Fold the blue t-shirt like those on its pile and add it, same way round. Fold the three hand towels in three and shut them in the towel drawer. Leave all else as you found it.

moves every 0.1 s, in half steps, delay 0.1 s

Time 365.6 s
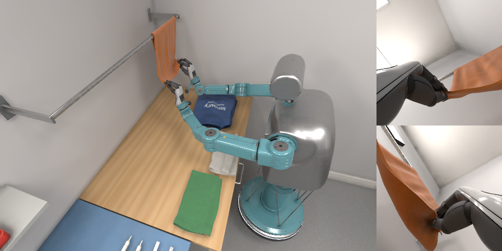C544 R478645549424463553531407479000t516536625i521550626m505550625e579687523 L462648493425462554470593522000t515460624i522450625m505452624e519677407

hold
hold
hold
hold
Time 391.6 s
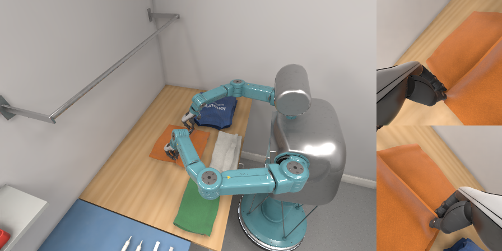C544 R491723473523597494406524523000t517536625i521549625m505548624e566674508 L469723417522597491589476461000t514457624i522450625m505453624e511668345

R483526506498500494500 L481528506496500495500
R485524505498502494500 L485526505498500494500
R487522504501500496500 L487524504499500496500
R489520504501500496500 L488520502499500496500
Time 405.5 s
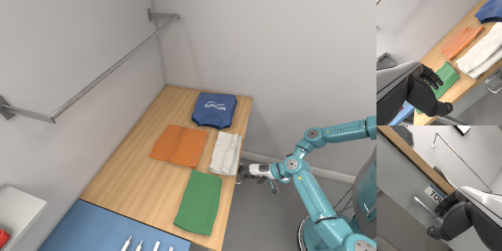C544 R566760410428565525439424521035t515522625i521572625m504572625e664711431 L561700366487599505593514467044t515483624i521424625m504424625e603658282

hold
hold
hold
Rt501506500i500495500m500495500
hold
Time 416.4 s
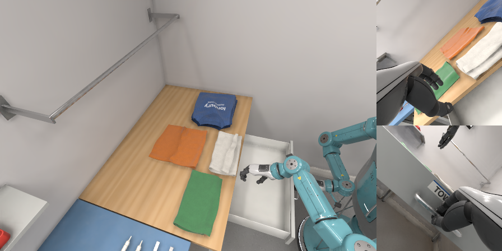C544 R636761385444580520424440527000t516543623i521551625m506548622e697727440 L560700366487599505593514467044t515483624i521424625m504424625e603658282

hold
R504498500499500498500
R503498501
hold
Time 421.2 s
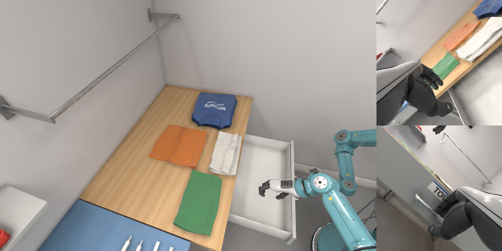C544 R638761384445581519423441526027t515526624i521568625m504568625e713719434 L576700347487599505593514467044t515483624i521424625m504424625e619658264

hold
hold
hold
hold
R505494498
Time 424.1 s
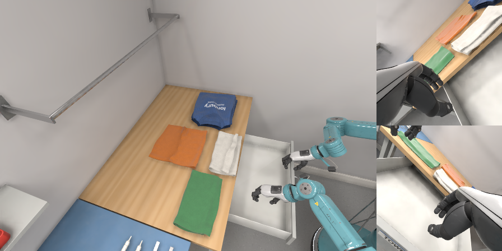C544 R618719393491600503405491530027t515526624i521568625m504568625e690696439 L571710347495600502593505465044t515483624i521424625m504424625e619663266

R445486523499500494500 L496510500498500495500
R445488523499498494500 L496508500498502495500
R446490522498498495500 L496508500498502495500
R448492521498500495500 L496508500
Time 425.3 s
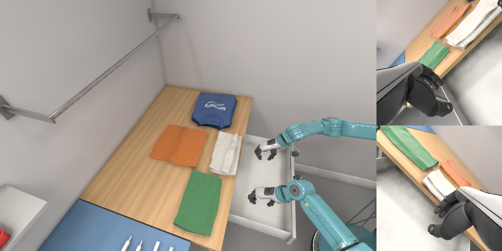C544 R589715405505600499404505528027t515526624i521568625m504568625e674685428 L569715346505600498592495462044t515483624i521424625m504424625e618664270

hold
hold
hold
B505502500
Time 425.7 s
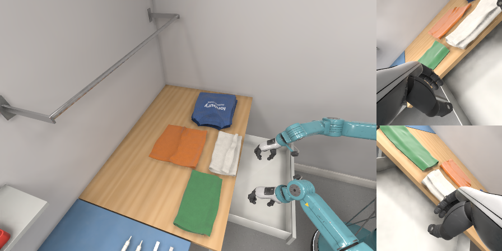C544 R589715405505600498404505528027t515526624i521568625m504568625e674685428 L569715346505600498592495462044t515483624i521424625m504424625e618664270

B513506500
R496502500 B523511500
B532516500
B539519500
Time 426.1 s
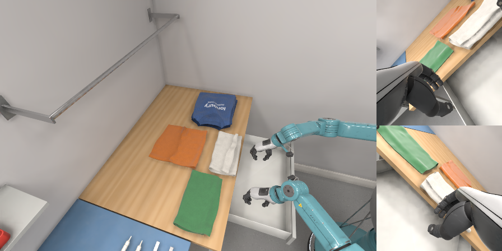C544 R578715404505600498404505528027t515526624i521568625m504568625e664685427 L559714345505600498592495462044t515483624i521424625m504424625e608664269

B545522500
B551525500
B555527500
B557528500
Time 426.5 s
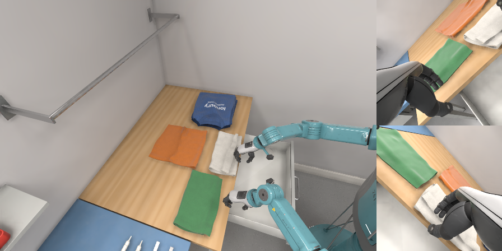C544 R554715401505600499404505528027t515526624i521568625m504568625e639685424 L534715342505600498592495462044t515483624i521424625m504424625e583664266

B559529500
B559528500
B556527500
B553526500
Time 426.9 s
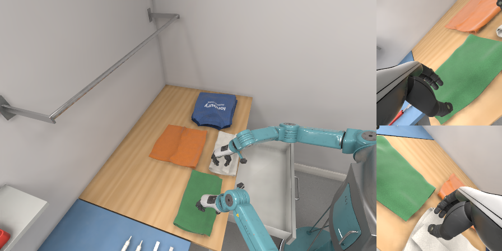C544 R528715398505600499404505528027t515526624i521568625m504568625e617685421 L509715339505600498592495462044t515483624i521424625m504424625e562664263

B548524499
B542521500
B536517500
B528513500
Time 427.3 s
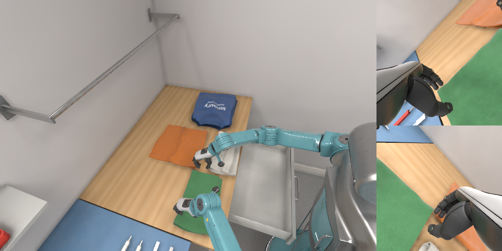C544 R503715395505600499404506528027t515526624i521568625m504568625e588685418 L484715336505600498592495462044t515483624i521424625m504424625e533664260

B519509500
B509505500
hold
hold
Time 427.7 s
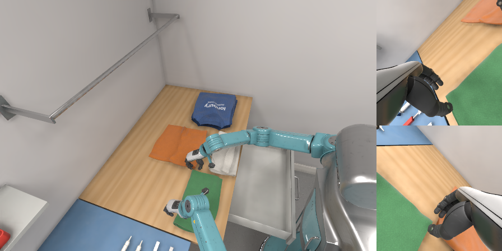C544 R497715394505600499404506528027t515526624i521568625m504568625e583685417 L478715335505600498592495462044t515483624i521424625m504424625e527664259

hold
hold
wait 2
E502501
E510505
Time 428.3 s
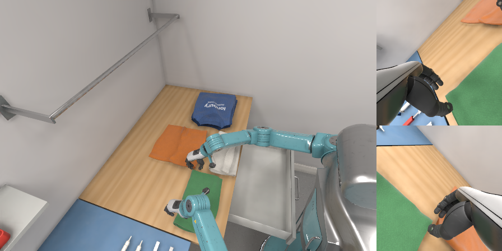C544 R498715394505600499404505528027t515526624i521568625m504568625e583685417 L478715335505600498592495462044t515483624i521424625m504424625e527664259

E522511
E525512
hold
hold
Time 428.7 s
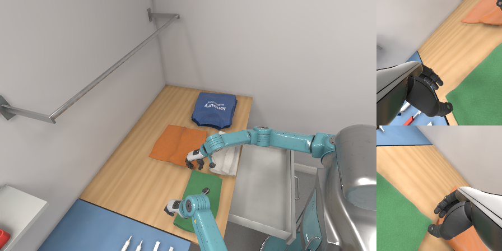C544 R498715394505600499404505528027t515526624i521568625m504568625e583685417 L478715335505600498592495462044t515483624i521424625m504424625e527664259

hold
hold
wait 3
R496504499t500495500i500505500m500505500 L496504501
R489510499499500498500t500492500i500508500m500508500 L491510505499500498500
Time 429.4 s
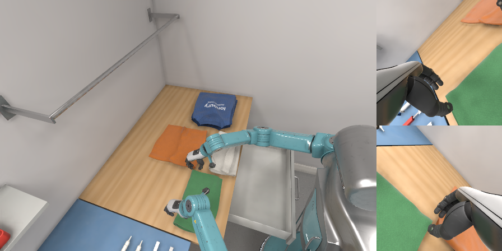C544 R498715394505600499404505528027t515526624i521568625m504568625e583685417 L478715335505600498592495462044t515483624i521424625m504424625e527664259

R487514498499500496500 L487516506499500496500
R485516499 L487518506
R485518499499500498500 L487518506499500496500
R485522499499500496500 L487520505
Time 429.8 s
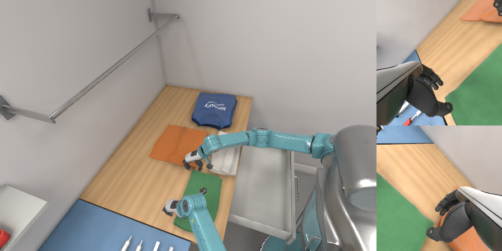C544 R495718394507600498404507528042t515518624i521575625m504576625e581685414 L476718336507600497592493462044t515483624i521424625m504424625e527666263

R485524501499500496500 L487522506499500496500
R487524498499500496500 L489524506499500496500
R492524501499500496500 L492526503499500496500
R496524499499500496500 L496526501499500496500
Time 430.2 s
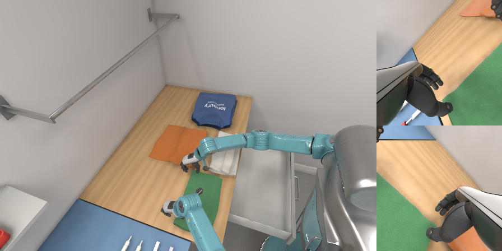C544 R492722394510599497405511528043t515518624i521576625m504576625e579685411 L474722338510599496592489462044t515483624i521424625m504424625e528668266

R497526499 L496524501
R500524500 L499524503
R500522500 L500524500
R500520500 L500520500
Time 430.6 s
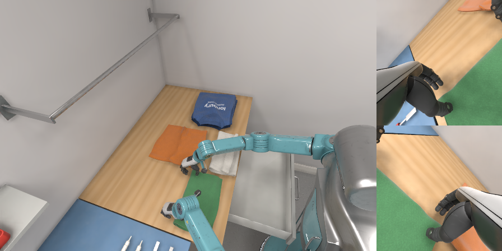C544 R491728394512599496405513528043t515518624i521576625m504576625e579687409 L473728338512599496592488462044t515483624i521424625m504424625e528671268

R500518500 L500518500
R500516500 L500516500
hold
hold
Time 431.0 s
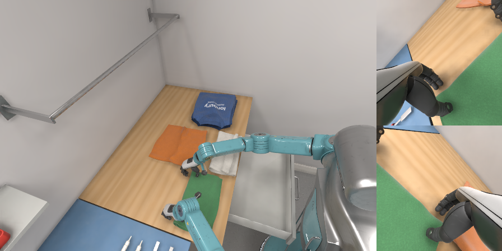C544 R491732394512599496405512528043t515518624i521576625m504576625e579689409 L473732338512599496592488462044t515483624i521424625m504424625e528673268

hold
R500502500501500502500t500505500i500495500m500495500 Lt500495500i500505500m500505500
L500500500501500502500
R502500499501500502500i500495500m500495500 L502500499i500505500m500505500
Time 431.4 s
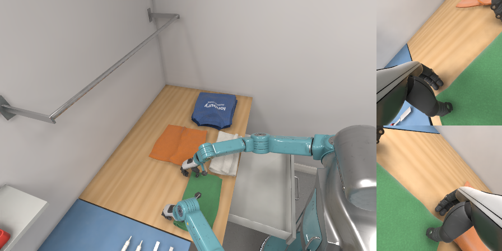C544 R491732394511599496405512528039t515519624i521573625m504574625e579689409 L473732338512599496592488462041t515481624i521426625m504426625e528673268

R504500499501500502500t500504500i500495500m500495500 L503500497501500504500t500495500i500505500m500505500
R506500498501500502500t500504500i500495500m500495500 L506500498i500505500m500505500
R506500500501500502500i500495500m500495500 L506500498t500495500i500505500m500505500
R506502500501500504500t500504500i500495500m500495500 L505500496501500502500t500495500i500505500m500505500
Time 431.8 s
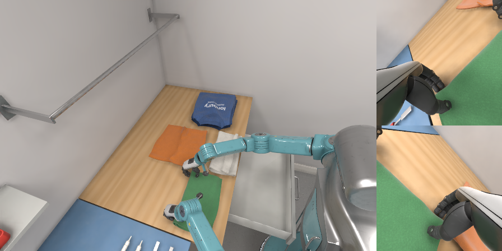C544 R493731393510599497404510528027t515524624i521566625m505567625e580690410 L474731337510599496592490462029t515476625i521433625m504433625e528673266

R506502498t500504500i500495500m500495500 L505500496t500495500i500505500m500505500
R506500498501500502500i500495500m500495500 L506500498501500504500t500495500i500505500m500505500
R506500498501500502500t500504500i500495500m500495500 L506500498t500495500i500505500m500505500
R506500498501500502500t500504500i500494500m500495500 L508500497501500502500t500494500i500505500m500505500
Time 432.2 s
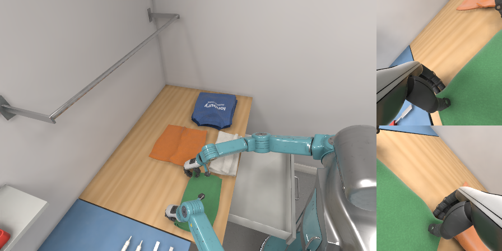C544 R494731393508600498404508528019t515528624i521562626m505561625e581691412 L475731337507600497592492462020t515472625i521438626m504438625e528673264

R506500500501500502500t500504500i500494500m500495500 L506500498501500502500t500494500i500506500m500505500e499492492
R506500498501500502500t500504500i500494500m500495500 L505502496501500502500t500493500i500506500m500506500
R506500498501500502500t500504500i500493499m500494499 L508500497501500502500t500492499i500508499m500506499
R508500497501500502500t500505500i500493499m500494499 L508502497501500502500t500497499i500509499m500507499
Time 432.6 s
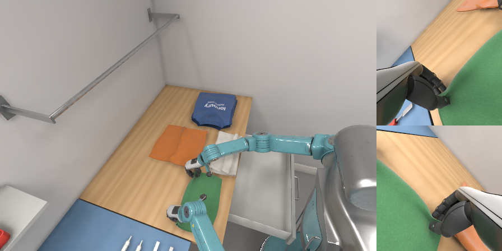C544 R495731393506600498404506528009t515531624i521555626m505556626e583692413 L477731336506600498592494462012t515469626i522442627m504442626e528672262

R506500500501500502500t500506500i500493499m500494500 L505502496m500503499
R504500501t500502500i500493499m500494500 Lt501480494i498513495m500507497
R502502499m500493499 L502502499500500500500t503465487i497520490m501511494
Rt501513497i499491497m500495497 Lt505456479i497525485m501515492
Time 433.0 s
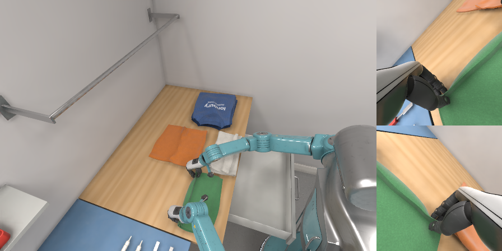C544 R496731393505600499404505528006t515529626i522550626m504552627e584693414 L477730336505600498592495462004t517466625i522448626m504445625e528672261

Rt503529490i498484493m500491494 Li497524486m501513493
Rt505542481i496476487m501487491
Rt506543478i497473485m501485491 Li496525486
Rt507542479 Li497526486
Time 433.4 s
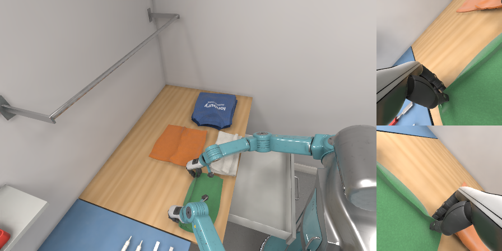C544 R496731392505600498404505528002t514533625i521550626m502551626e584693414 L477730336505600498592495462002t517463625i522446626m504446625e528672261

hold
Li497527486
R500500500 Lm501513494
R500492500 L499494498
R503484501 L501484497
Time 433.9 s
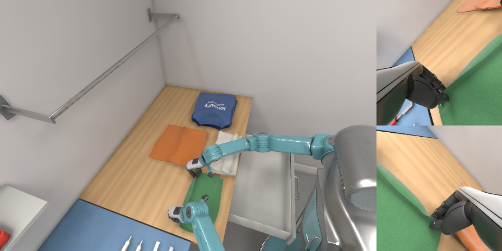C544 R496730392505600499404506528002t515534625i522550626m505551626e584692414 L478730336505600498592495462002t516464625i521447626m502447625e528672261

R504478501 L501478497t504460479
R504474501 L501474497i498528485
R504472501 L502470495
R506470500 L504470494
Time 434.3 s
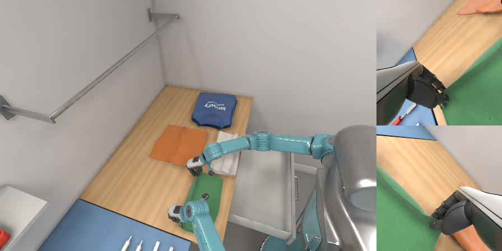C544 R497726392505600498404505528001t515534625i522550626m505551626e584691415 L478726336505600498592495462002t516463625i521447626m502448625e528670260

R511468501501500502500e503484514 L507468496501500502500
R513466500 L509466495
R514466497501500504500 L513464494501500504500
R515464495501500504500 L514464493501500504500
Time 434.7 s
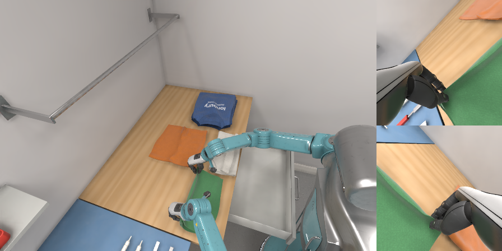C544 R499718392504600499404504528001t515534625i522550626m505551626e584688418 L480718335504600499592496462002t516463625i521447626m502448625e528666257

R518462496501500504500 L516462492501500504500
R520460497501500504500 L519460494501500504500
R521462495501500504500 L521462493e501476485
R521462495 L520462491501500502500
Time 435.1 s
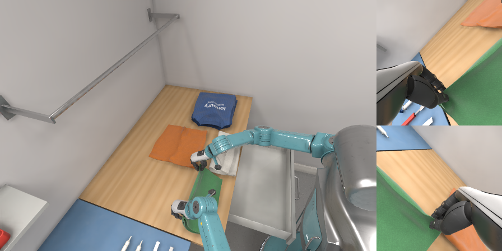C544 R502711391501600499404501528001t515534625i522550626m505551626e585687420 L483711333501600500592499462002t516463625i521446626m502448625e528664254

R523464494501500502500 L522462490501500504500
R525464493 L524462490
R525464493501500502500 L526466491
R525464493503500501500 L525466492501498502500
